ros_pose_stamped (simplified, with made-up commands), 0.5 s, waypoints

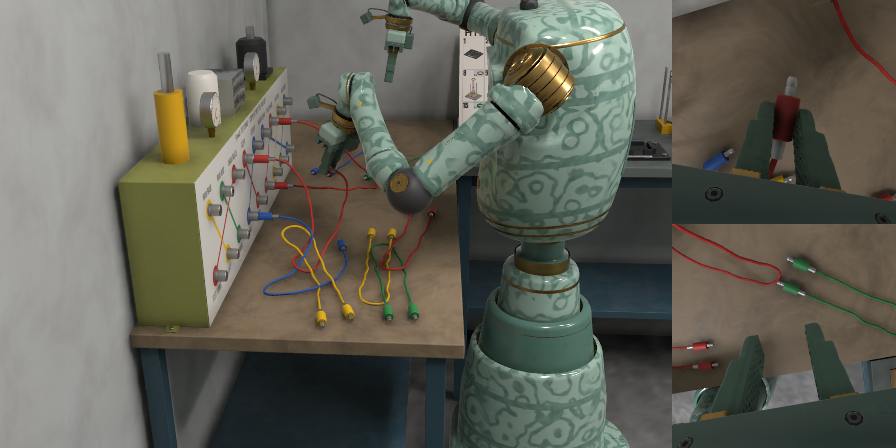R 372 -324 1115, 17 1 -98, 2 -100 -1, 34. L 493 9 980, 37 -22 -90, -51 -86 0, 17. Base. Camera 240 1773 1586, 12 -91 -39, -99 -12 -3
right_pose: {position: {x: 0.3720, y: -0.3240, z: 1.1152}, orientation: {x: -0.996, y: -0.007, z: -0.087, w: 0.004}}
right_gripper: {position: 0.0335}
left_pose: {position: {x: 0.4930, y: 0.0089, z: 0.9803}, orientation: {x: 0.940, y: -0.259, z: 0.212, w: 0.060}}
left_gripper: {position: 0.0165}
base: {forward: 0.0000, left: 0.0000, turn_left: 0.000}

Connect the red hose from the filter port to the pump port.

right_pose: {position: {x: 0.3720, y: -0.3241, z: 1.1151}, orientation: {x: -0.996, y: -0.007, z: -0.087, w: 0.004}}
left_pose: {position: {x: 0.5474, y: -0.0021, z: 0.9635}, orientation: {x: 0.974, y: -0.023, z: 0.225, w: 0.011}}
left_gripper: {position: 0.0000}
